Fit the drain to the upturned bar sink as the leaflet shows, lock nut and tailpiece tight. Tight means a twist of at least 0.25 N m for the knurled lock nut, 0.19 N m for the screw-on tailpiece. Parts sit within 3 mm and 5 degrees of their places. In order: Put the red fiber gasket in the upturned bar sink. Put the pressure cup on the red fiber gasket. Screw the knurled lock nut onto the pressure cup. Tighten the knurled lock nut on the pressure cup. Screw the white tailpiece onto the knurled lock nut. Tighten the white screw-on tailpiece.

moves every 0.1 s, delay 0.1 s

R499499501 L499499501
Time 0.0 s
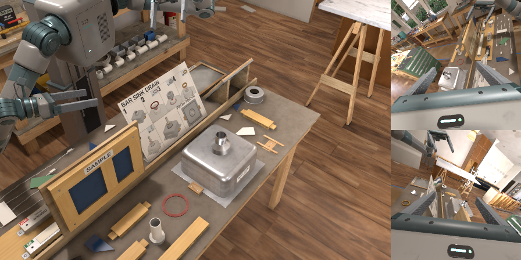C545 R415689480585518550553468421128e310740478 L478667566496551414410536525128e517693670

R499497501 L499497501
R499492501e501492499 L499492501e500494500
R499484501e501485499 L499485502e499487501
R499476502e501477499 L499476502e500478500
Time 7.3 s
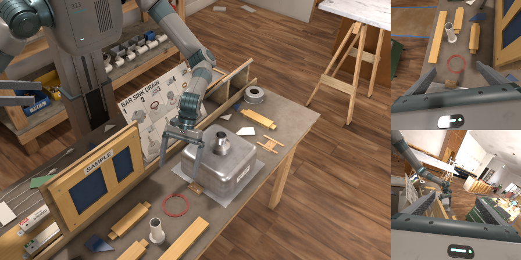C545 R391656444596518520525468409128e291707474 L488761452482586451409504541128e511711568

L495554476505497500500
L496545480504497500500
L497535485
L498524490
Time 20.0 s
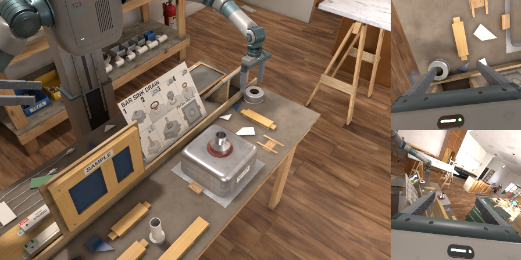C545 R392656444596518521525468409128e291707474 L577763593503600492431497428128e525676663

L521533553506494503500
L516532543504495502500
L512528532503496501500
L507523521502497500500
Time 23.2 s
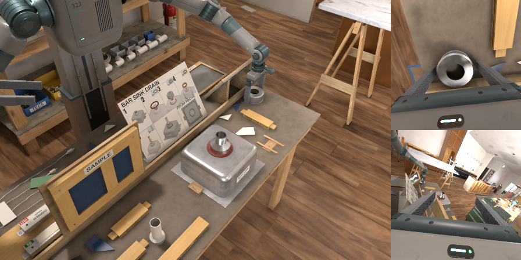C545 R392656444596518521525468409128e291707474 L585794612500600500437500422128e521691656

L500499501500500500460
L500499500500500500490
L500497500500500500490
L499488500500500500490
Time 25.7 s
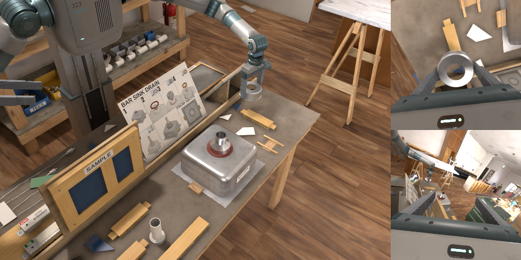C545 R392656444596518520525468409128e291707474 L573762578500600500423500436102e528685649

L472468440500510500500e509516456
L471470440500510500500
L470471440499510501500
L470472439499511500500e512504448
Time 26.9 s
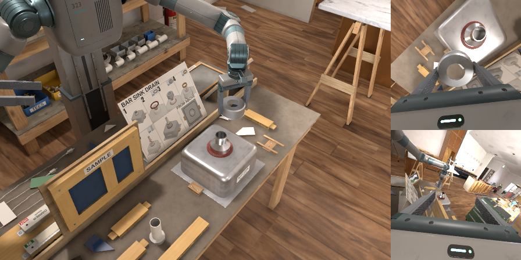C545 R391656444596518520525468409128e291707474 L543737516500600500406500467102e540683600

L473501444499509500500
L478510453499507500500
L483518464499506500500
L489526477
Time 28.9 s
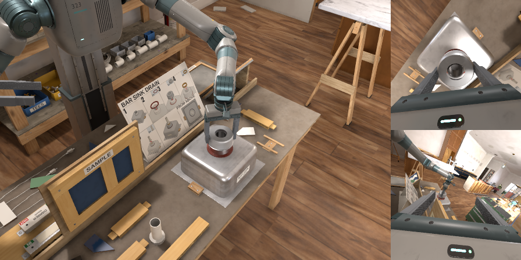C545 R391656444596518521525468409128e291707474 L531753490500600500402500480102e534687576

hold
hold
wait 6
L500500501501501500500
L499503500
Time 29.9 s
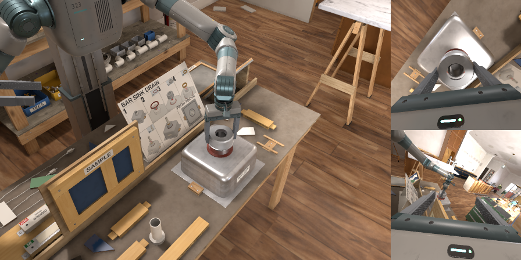C545 R391656444596518521525468409128e291707474 L531753491500600500402500480102e534687576

L499506500
L500510500
L500514501
L500518501
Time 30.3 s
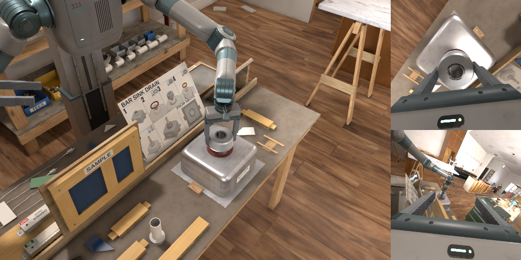C545 R391656444596518521525468409128e291707474 L531756490500600501402500480102e533688575

L500518502
L500515502
L500509502
hold
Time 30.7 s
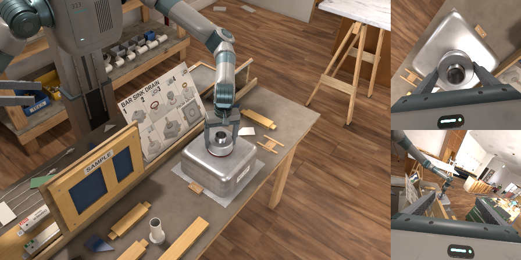C545 R391656444596518521525468409128e291707474 L531761490500600501402500481102e532690575

hold
hold
R512502502499500501500 L500499501500500500526
R526505503499499502500 L500498501
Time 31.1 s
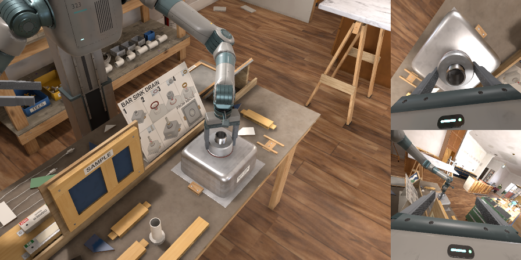C545 R391656444596518520525468409128e291707474 L531762490500600501402500481102e531691575

R541508503498498504500 L501490501499499499500
R551511503497498505500 L501481501498497497500
R560513503496498505500 L502470501497496495500
R565514504496498506500 L501462502497495494500
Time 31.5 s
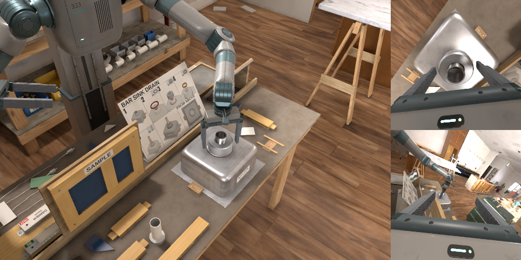C545 R405660444595523522529467410128e293704468 L531759490502600499402502479128e532690576

R567515504496498506500 L500454504497494493500
R566515505495497507500 L499449508496493493500
R561516508494497509500 L498446514496493492500
R555516512493496512500 L497446521496493492500
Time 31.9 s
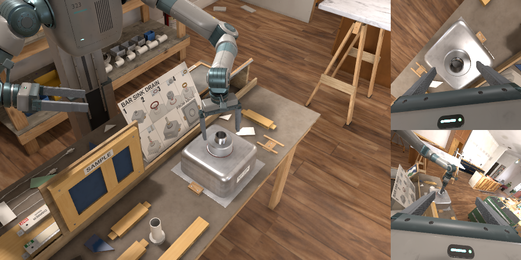C545 R427665444592530524534465413128e300697454 L532744491510599496404509472128e535685578

R546516517491495515500 L499450531496493492500e517474522
R538516521490494517500 L503455539496493492500e518473530
R532516524489492519500 L511463549497493492500e520468541
R527516527488492520500 L517470554497493493500e519467550
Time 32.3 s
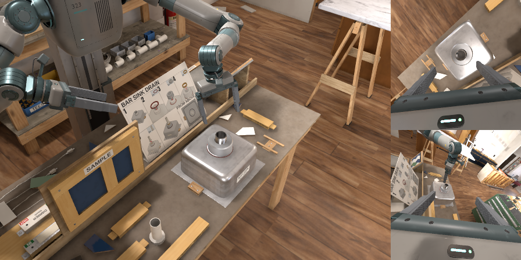C545 R444671451582550527548464420128e319687435 L532726503522597491409517463128e542675589

R523516528487491521500 L523478560497493493500
R519516529487491522500 L527483562496493493500
R515516531487491522500 L530485564496493492500
R512516532487491522500 L531486564496493492500
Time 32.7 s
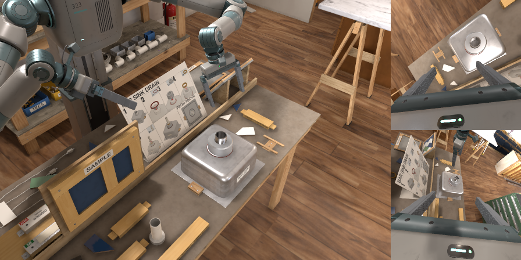C545 R450677458567569526562467429128e336682428 L539720520530595489413522456128e546669604

R508516534487491522500 L531486564497493492500
R505516535487491521500e572473491 L531487564497493492500
R503516535487491521500e566463492 L531488564497492492500
R502516535487491521500e562453493 L531490564496492492500
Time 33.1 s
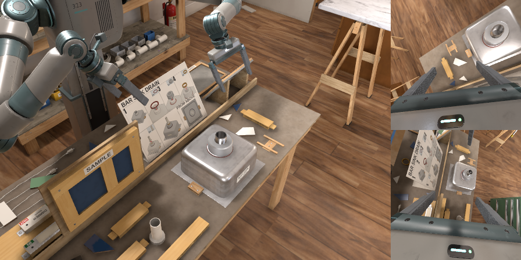C545 R454683471542589520578476442128e366672422 L552716543540591488420529447128e544661634

R501516534487491522500e562447496 L532490563496493492500
R500515534488491522500e564446502 L532491563496493492500
R500514532488491521500e561450506 L531491559496493492500
R500513529489492519500e559454512 L528492555497494492500
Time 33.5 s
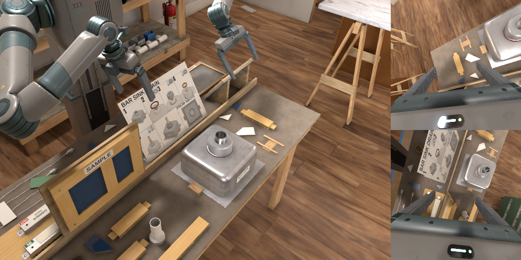C545 R455688481520597511587487452128e382659421 L561713561548587488427532440128e539653652

R500510524491493515500e548459513 L523493547497495493500
R499508518493495512500e538465513 L518494538498496495500
R498504511496497508500e525477510 L511495524499497497500
R498502505e512489505 L505497512
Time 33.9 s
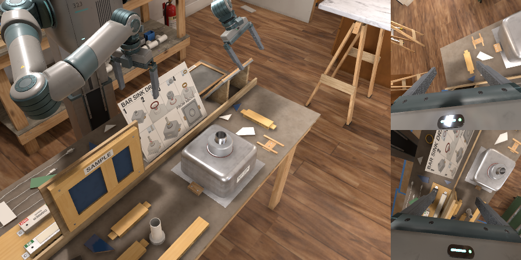C545 R455692489501600500592499460128e401642426 L570711578555582488433535434128e529642669

R498501502
L499498501500500499500
hold
hold
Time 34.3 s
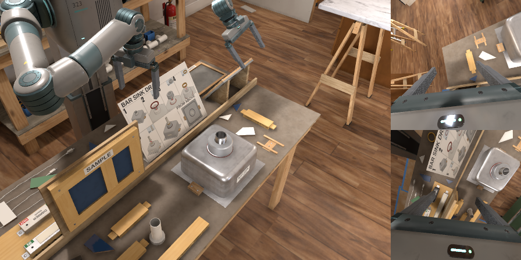C545 R455692490500600500592501460128e402641426 L571711578556582488434536434128e529641670

hold
hold
hold
R497499500 L497499498
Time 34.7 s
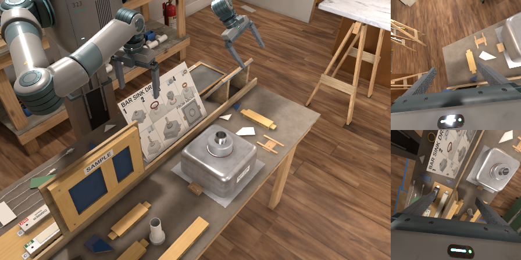C545 R455692490500600500592500460128e402641426 L571711579556582488434536434128e528641670

R497498500
hold
hold
hold
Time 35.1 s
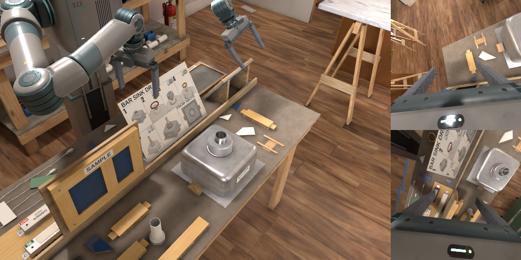C545 R455692490500600500592500460128e402641426 L570711578556582488434536434128e529641670

hold
B499499505
B496497515
B492495528
B489493539
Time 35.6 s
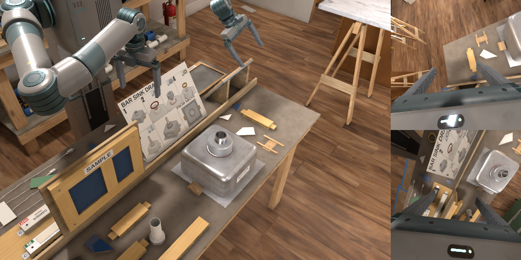C545 R457692493500600501593501464128e407641427 L568712586556582491437536431128e522641677

B486490548
B484488557
B482487565
B481486571
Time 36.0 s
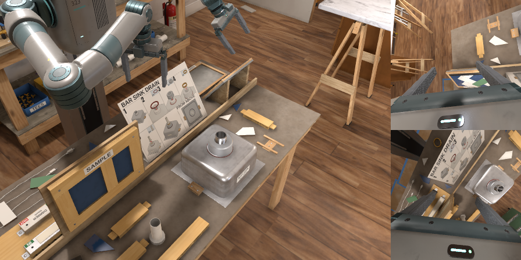C545 R461692506500600500598500478128e418641432 L558711614557582499448536423128e504641693

B480485574
B480485576
B479485577
B480485575
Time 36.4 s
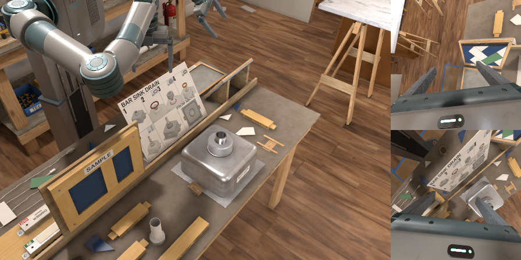C545 R465692526499600500600500501128e439641443 L534711653556582512466536413128e464641717

B481485571
B482487566
B484488559
R499500499 B486490550
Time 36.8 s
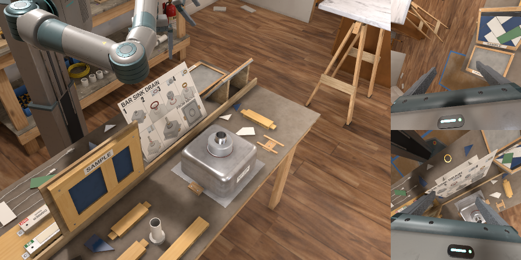C545 R463692544500600500598500522128e457641459 L504711684552582523486536408128e421641732

B489492541
B492495530
B495497518
hold
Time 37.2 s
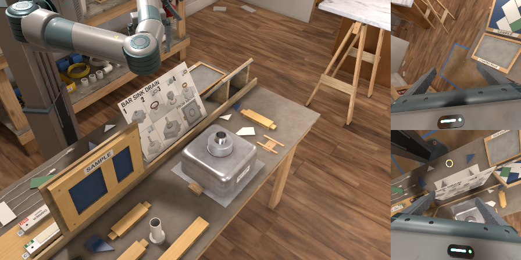C545 R461692554500600500594500533128e465641470 L486711697550582529496536407128e395641736

hold
R498501499500499500460 B500500500
R492509504500496500460e502494504
R484519510500492500460e503496509
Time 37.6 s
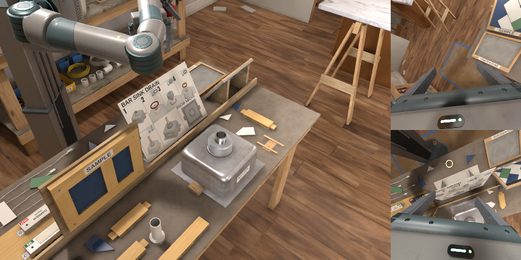C545 R461692555499600500594501534111e466641472 L485712698549582530497536407128e392641737

R476530516500487500489e506507516 Le501500500
R471539520500484500500e507520522
R468549523500481500500
R468554524501479500500
